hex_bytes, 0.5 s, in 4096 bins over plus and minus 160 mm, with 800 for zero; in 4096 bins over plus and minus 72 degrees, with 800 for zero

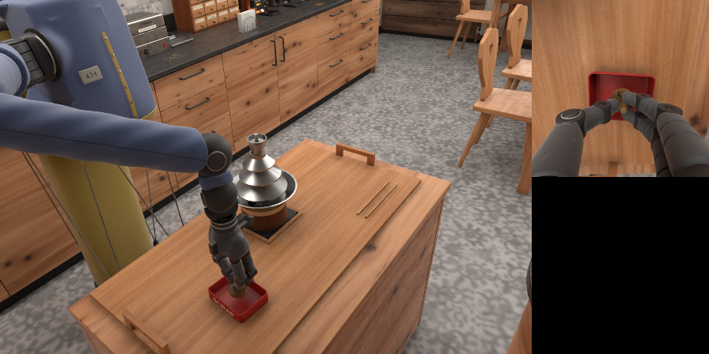R -139 773 714, 1 100 0, 71 -1 -70, 3, tips 0 -13 176, 15 12 178, -15 13 178. Base. Camera 863, -4 55 83, 100 8 0

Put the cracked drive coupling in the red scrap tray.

7FB7FD98E800800800FFF800800800800800800800800800800800800
